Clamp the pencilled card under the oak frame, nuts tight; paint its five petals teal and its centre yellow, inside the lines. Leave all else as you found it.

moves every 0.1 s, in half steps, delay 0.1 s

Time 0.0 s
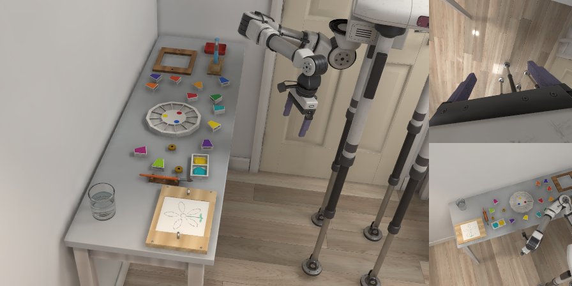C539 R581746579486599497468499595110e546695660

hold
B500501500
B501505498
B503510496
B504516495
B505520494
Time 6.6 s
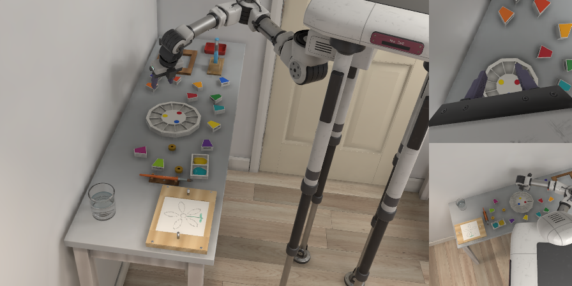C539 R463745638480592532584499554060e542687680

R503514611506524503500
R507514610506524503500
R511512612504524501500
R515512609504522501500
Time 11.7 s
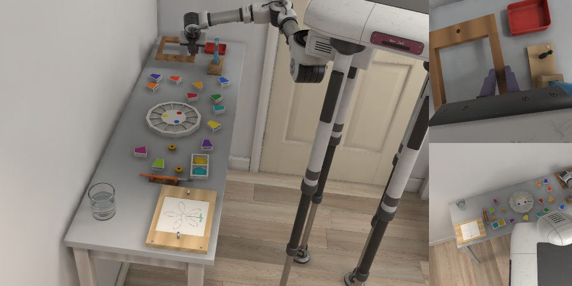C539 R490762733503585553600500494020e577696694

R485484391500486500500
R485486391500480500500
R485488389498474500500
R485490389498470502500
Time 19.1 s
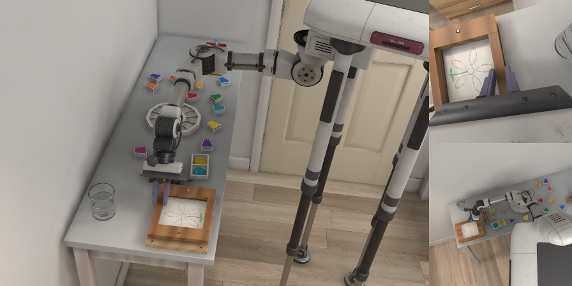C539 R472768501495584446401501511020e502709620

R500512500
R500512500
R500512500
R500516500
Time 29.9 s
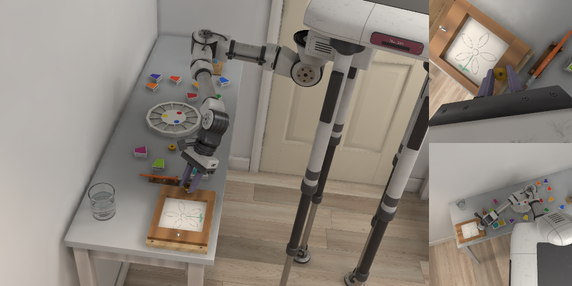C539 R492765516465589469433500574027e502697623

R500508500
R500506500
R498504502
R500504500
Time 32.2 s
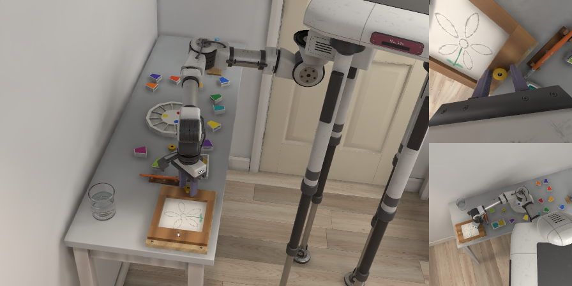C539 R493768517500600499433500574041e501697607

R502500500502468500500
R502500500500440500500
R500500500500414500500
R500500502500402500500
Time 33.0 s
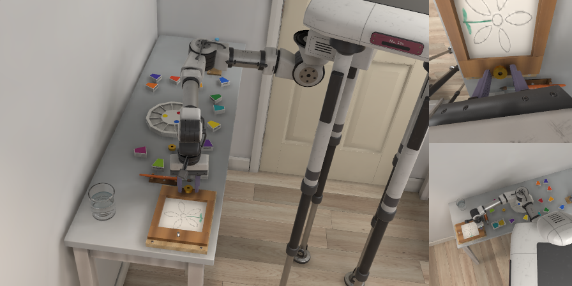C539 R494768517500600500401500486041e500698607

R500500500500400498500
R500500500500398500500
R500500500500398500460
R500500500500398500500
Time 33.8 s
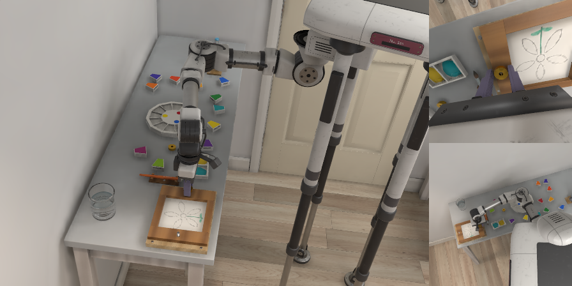C539 R494768517500600500482500402027e500699607

R500500502500608500500
R500500502500608500500
R500500502500608500500
R500500502502608500500
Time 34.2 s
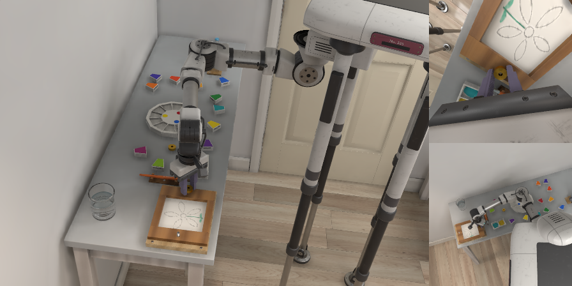C539 R494768517500600500419500441026e500698607

R500500502502608500500
R500500502500608500500
R500500502500608500500
R500500502502608500500e500500500
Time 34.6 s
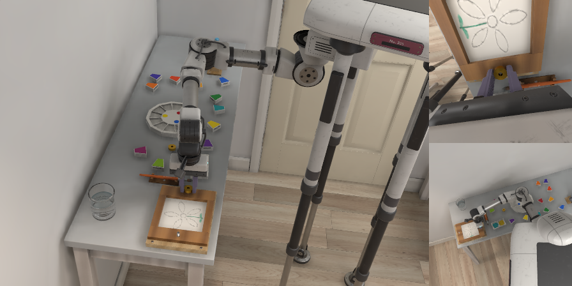C539 R494768517500600499401500516026e501697607

R500500502502608500500
R500500502502608500500
R500500502502606500500
R500500502502606500500
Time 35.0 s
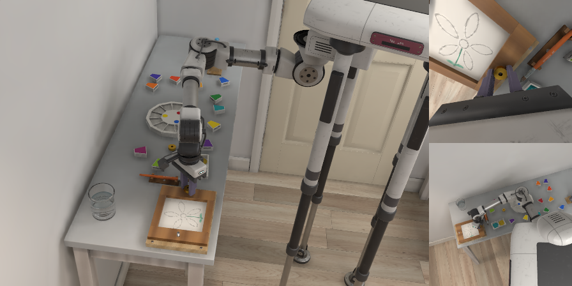C539 R494768517500600500442500582026e501696607

R500500502502608500500
R500500502502608500500
R500500502502606500500
R500500502502606500500
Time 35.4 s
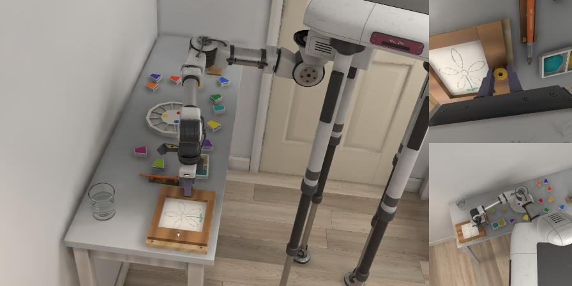C539 R494768517500600500517500598026e501694607

R500500502502606500500
R500500502502608500500
R500500502502600500500e500498500
R500500502502562500500
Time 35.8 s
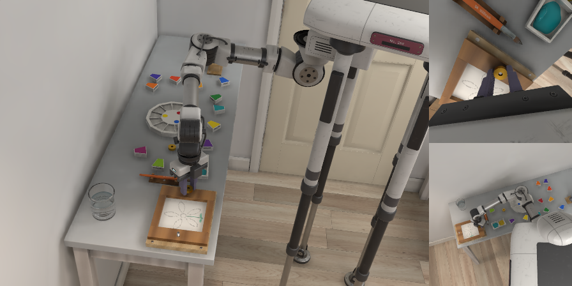C539 R494768517500600499582501557026e501692606

R500500502502524500500
hold
hold
R500500502500494500514
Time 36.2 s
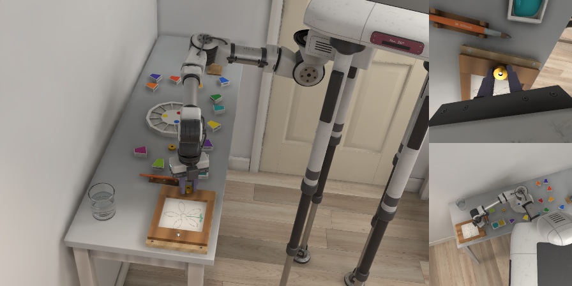C539 R494768517500600500595500532026e501692606

R500500502500484500500
R500500502502450498500
R500500502502412500500
R500500502500392500500
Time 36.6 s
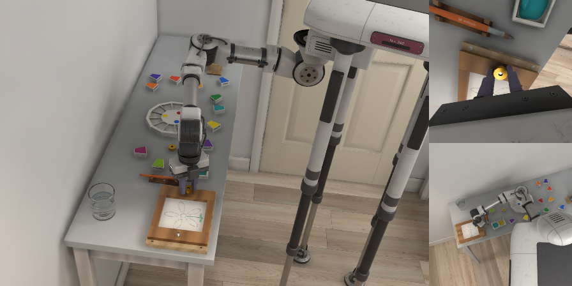C539 R494768517500600500588500547026e501693606

R500500500500390500500
R500500500500392500500
R500500500500392498500
R500500500500390498500
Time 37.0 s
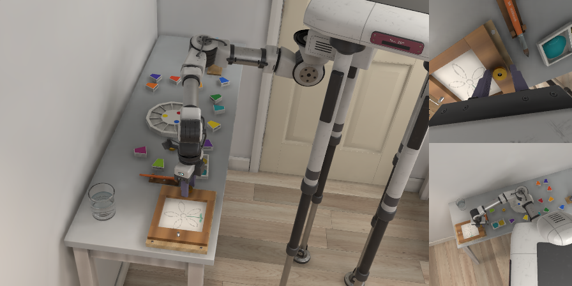C539 R494768517500600500529500596040e501694607

R500500498500390500500
R500500498500392500500
R500500500500392500500
R500500500498392500500
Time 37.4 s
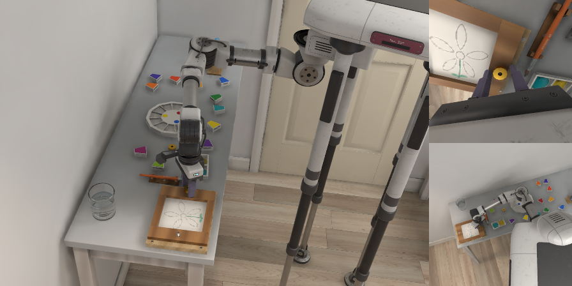C539 R494768517500600500451500587040e501696607

R500500500498392500500
R500500500500392500500
R500500500500390500500
R500500500500390498500
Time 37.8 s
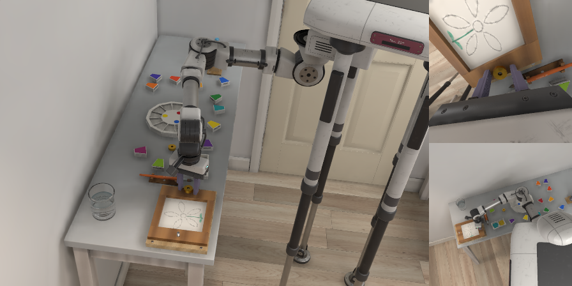C539 R494768517500600500403500525040e501697607

R500500500500392500500
R500500500500392500500
R500500500500392500500
R500500500500392500500
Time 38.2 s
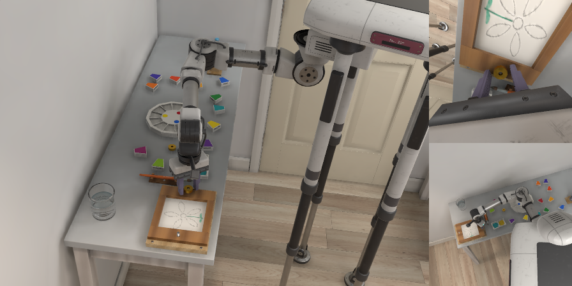C539 R494768517500600500415500447040e500698607

R500500500500390500500
R500500500500390500500
R500500500500392500500
R500500500500392498500
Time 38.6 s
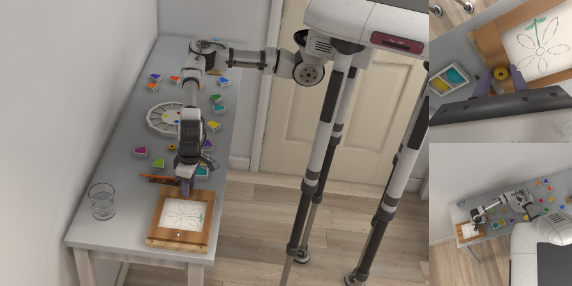C539 R494768517500600500479500402040e500698608

R500500500500392498500e500510498
R500500500500392500500
R500500500500392500460
R500498500500390500500
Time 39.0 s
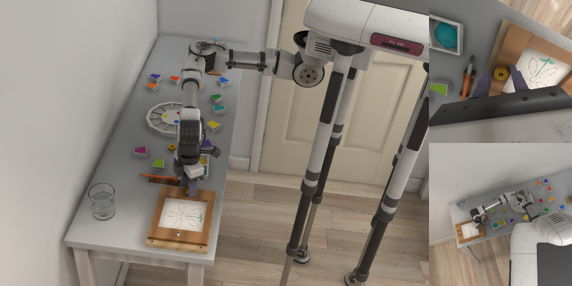C539 R494768517500600500556500417040e500700608

R502500500500406500500
R500500500500480500500
R500500500500562500500
R500500500500602500500
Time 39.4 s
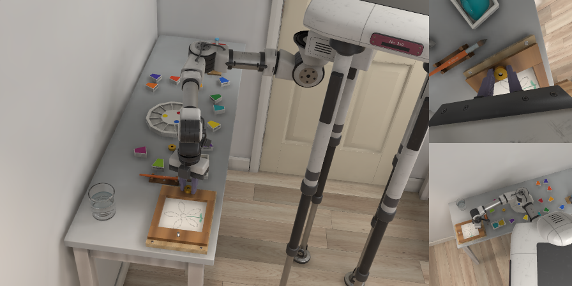C539 R494768517500600500591500458026e500700608

R498500500500610500500
R498500500500610502500
R498500500500608502500e500500498
R498500500500608500500
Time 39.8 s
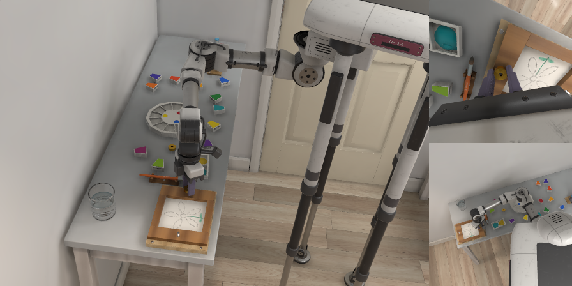C539 R494768517500600500535500406025e500699608

R498500502502610500500
R498500502502610500500
R498500502502610500500
R498500502502610500500
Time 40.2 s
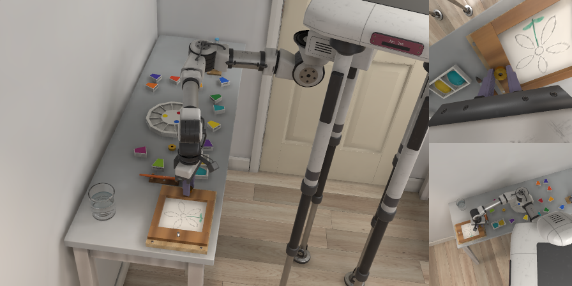C539 R494768517500600499457500410025e500699608

R499500504502610500500
R499500504502610500500e500498498
R499500504502608500500
R499502504502608500500
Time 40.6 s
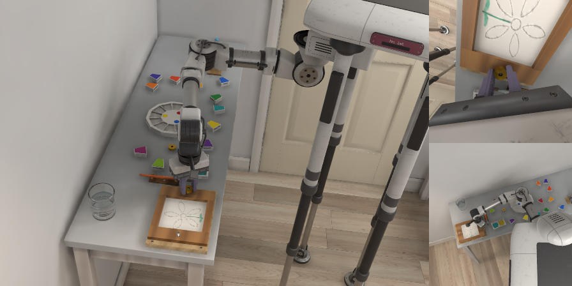C539 R494768517500600499405500469025e500698607

R501502504502610500500
R501500504502610500500
R501500504502610498500
R501500504502610498500
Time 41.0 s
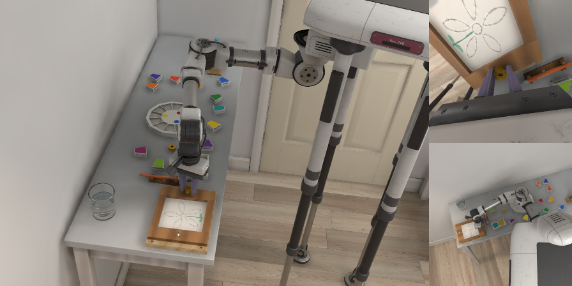C539 R493768517499600499412500547025e501697607

R501500504502610500500
R503502504502608500500
R503502504502608498500
R503502504502610498500e500500500
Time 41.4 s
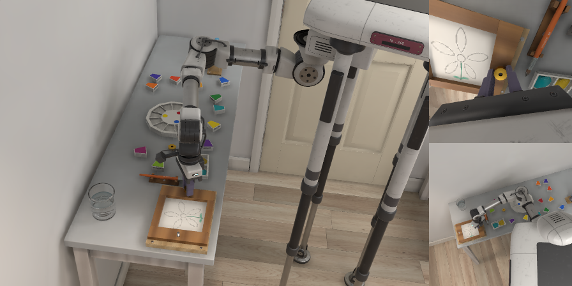C539 R493768517499600500474500596025e501695607

R503502504502610500500
R502502502502608500500
R502502502500608500500
R502502502500610500500
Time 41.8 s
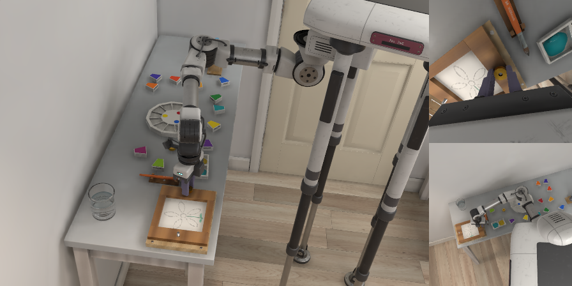C539 R493768517500600500551500586025e501694607

R502502502500602500500
R502502502500564500500
R500502500500524500500
hold
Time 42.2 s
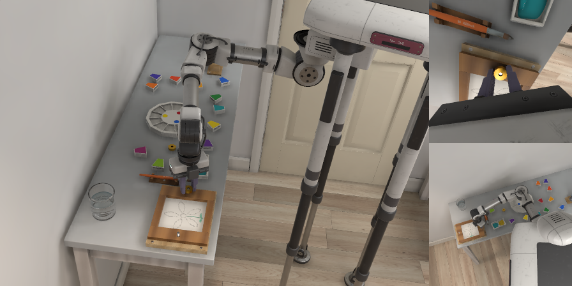C539 R494768517500600500594501535025e501692606

hold
R500500500500496500516
R500500500500486500500
R500500500500450500500
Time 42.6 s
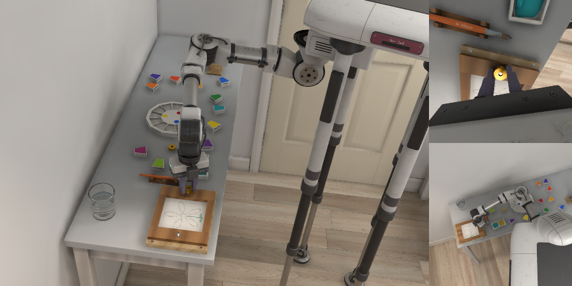C539 R494768517500600500594500534025e501692606

R500500500500412498500
R500500500500394500500
R500500500500392500500
R500500500500392500500
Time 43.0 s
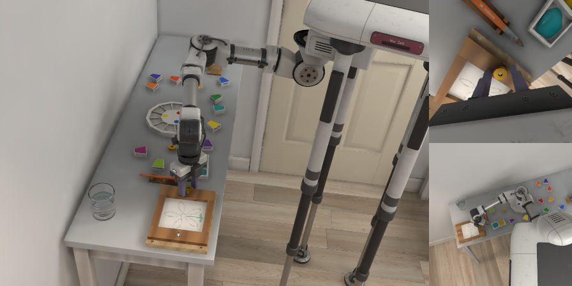C539 R494768517500600500563500578041e501693607

R500500500500392500500
R500500500500392500500
R500500500500392500500
R500500500500392500500
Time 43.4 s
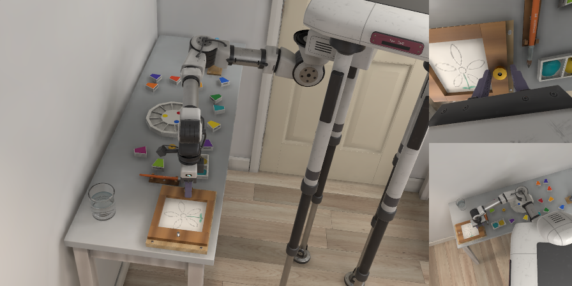C539 R494768517500600500488500599041e501695607

R500500500500392500500
R500500500500390500500
R500500500500390498500
R500500500500392498500
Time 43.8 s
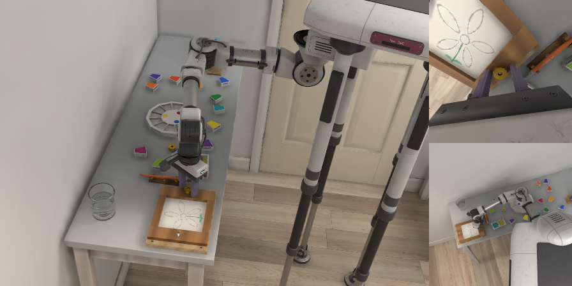C539 R494768517500600500420500560041e501696607

R500500500500392500500
R500500500498392500500
R500500500498392500500
R500500500500392500500
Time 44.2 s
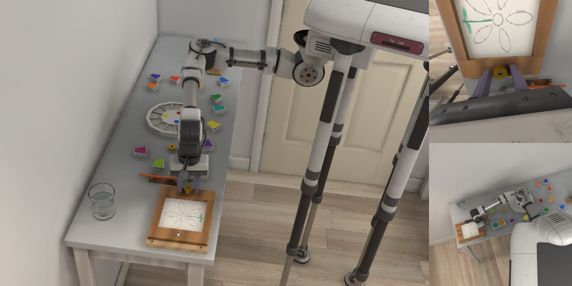C539 R494768517500600500401500484041e500697607

R502500500500392500500
R500500498500392500500
R500500500500392500500
R500500500500392500500
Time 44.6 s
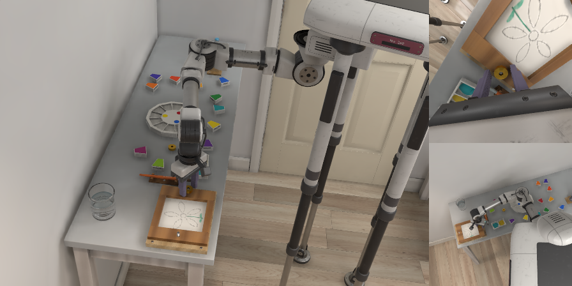C539 R494768517500600500442500418041e500698608

R500500500500392500500e500510498
R500500500500392500500
R500500500500392500500
R500500500500390500500
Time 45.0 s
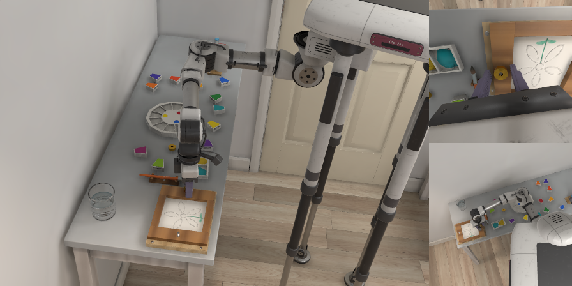C539 R494768517500600500518500402041e500700608

R500502500500390500460
R500500500500392500500
R500500500500408500500
R500500500502482500500
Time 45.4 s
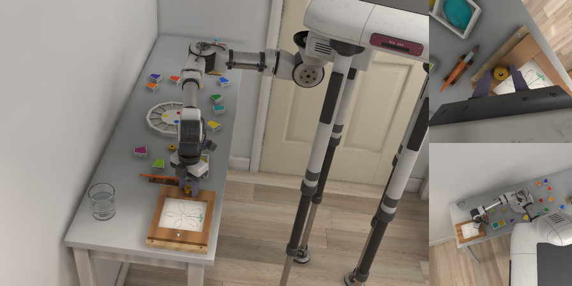C539 R494768517500600499584500445041e500700608

R500500500502560500500
R500500500500600500500
R498500500500610500500
R498500500500610500500
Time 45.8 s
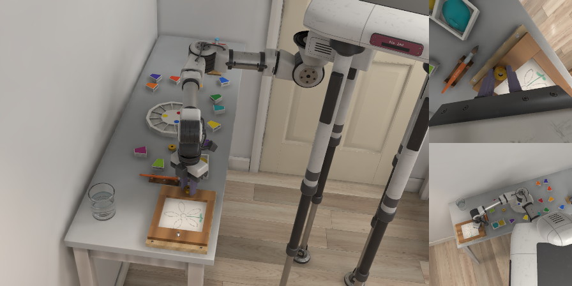C539 R494768517500600500569500428025e500700608

R498500500500610500500e500500498
R498500500500610500500
R498500502500610502500
R498500502502610500500
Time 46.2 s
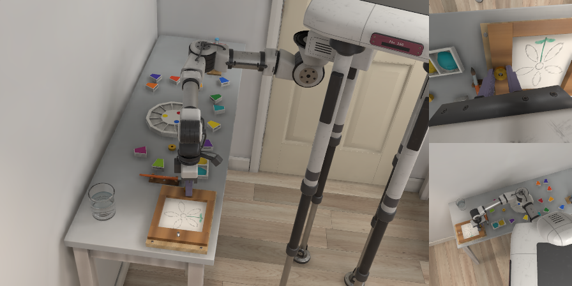C539 R494768517500600500495500400025e500700608

R498500502502610500500
R498500502502608500500e500498498
R498500502502608500500
R499500504502610500500
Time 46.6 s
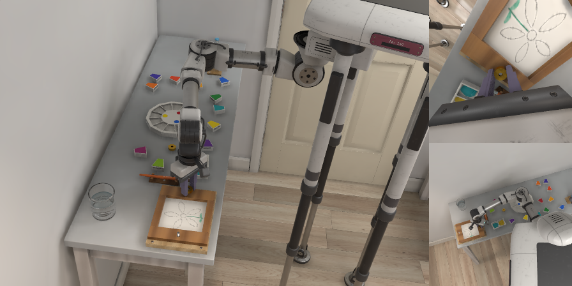C539 R494769517500600499424500434025e500699607

R499500504502610500500
R499500504502610500500
R501500504502610500500
R501500504502610500500
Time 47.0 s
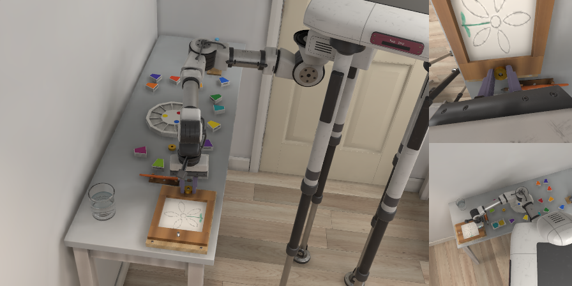C539 R494769517500600499400500510025e500697607

R501500504502608500500e500500500
R501500504502608498500
R501500504502610498500
R503500504502610498500
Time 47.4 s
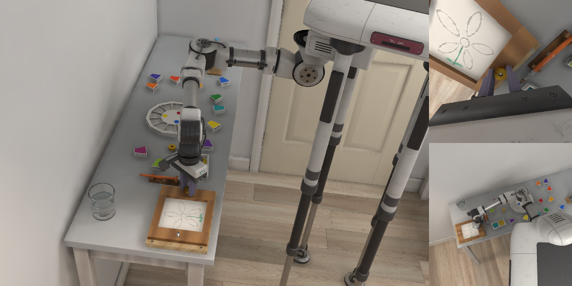C539 R493769517499600499438500578025e501697607

R503500504502610500500
R503500504502610500500
R503500504502608500500
R502500502502608500500
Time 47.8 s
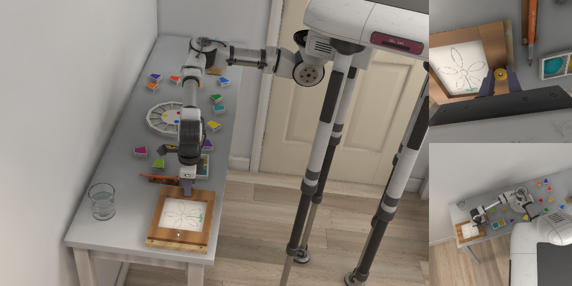C539 R493769517499600500514501599025e501695607

R502500502500610498500
R502500502500610498500
R502500502502602500500
R500500502502564500500
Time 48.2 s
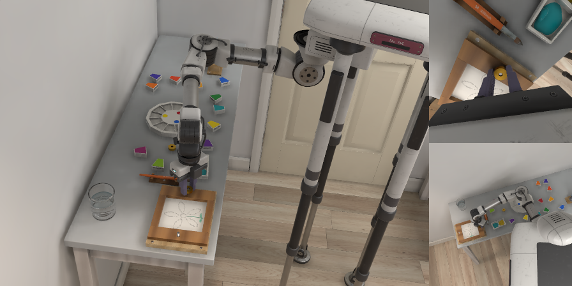C539 R493769517500600499581501558025e501693607

R500500502500524500500
hold
hold
R500500500500496498516
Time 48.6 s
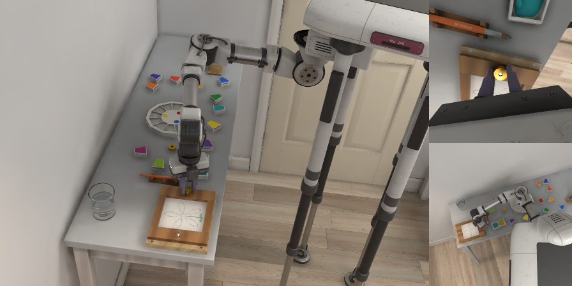C539 R494769517500600500595501533025e501692606

R500500500500484498500
R500500500500450500500
R500500500500414500500
R500500500500394500500
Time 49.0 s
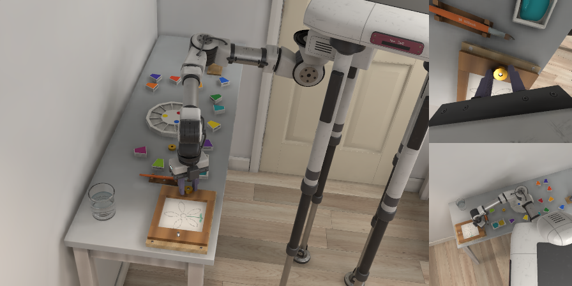C539 R494769517500600500588500548040e501693606

R500500500500392500500
R500500500500392500500
R500500500500392498500
R500500500500392498500
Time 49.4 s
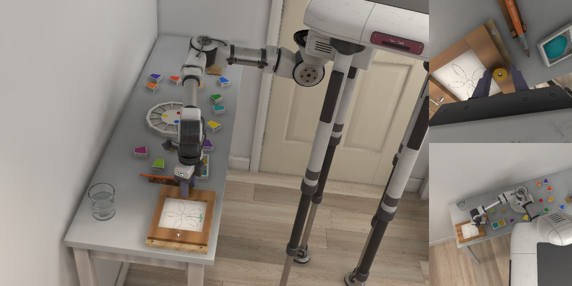C539 R494769517500600500528500596041e501694607

R500500500500392500500
R500500500500390500500
R500500500500390500500
R500500500498392500500
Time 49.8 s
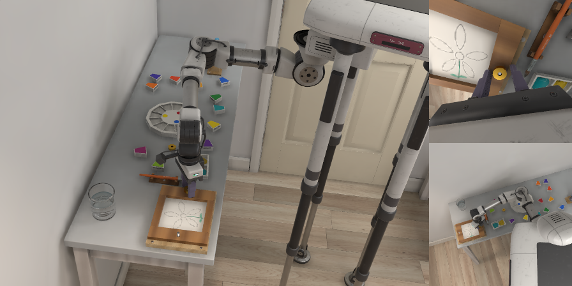C539 R494769517500600500450500587041e501696607

R500500500498392500500e499516506
R500500500500392500500
R502500500500392500500
R500500498500392500500
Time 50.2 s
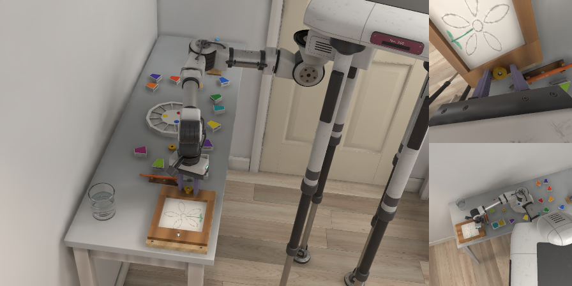C539 R494769518500600500403500525041e500698608

R500500500500392500500
R500500500500390500500
R500500500500390500500
R500500500500392500500
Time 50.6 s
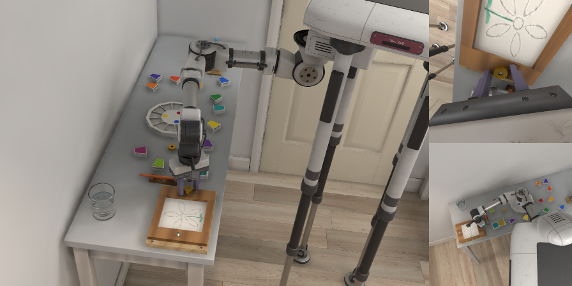C539 R494769517500600500415500447041e500699608

R500500500500392498500
R500500500500392498500
R500500500500392500500
R500500500500392500500
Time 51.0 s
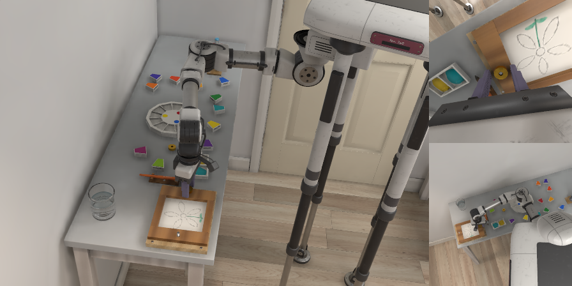C539 R494769517500600500479500402041e500700608

R500500500500392500500
R500500500500392500500
R500500500500392500460
R500500500500390500500
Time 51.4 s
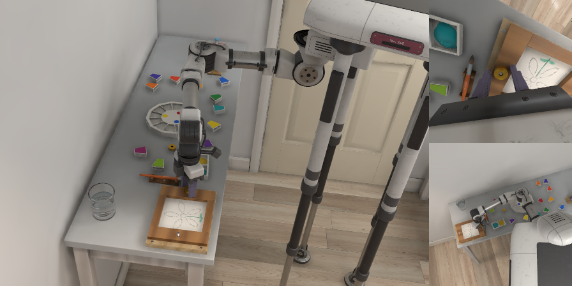C539 R494769517500600500555500417041e500700608

R500500500500398500500
R500500500500436500500
hold
R500500500500496500500
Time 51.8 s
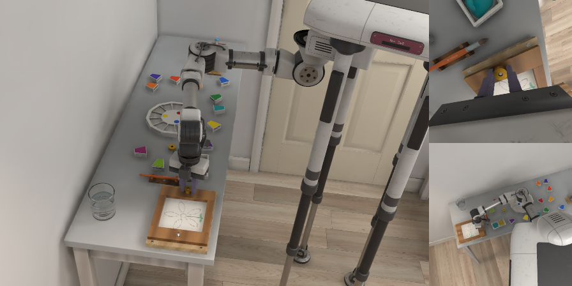C539 R494769517500600500595500470025e500700608

hold
hold
hold
R500500500500546500500
R500500500500590500500
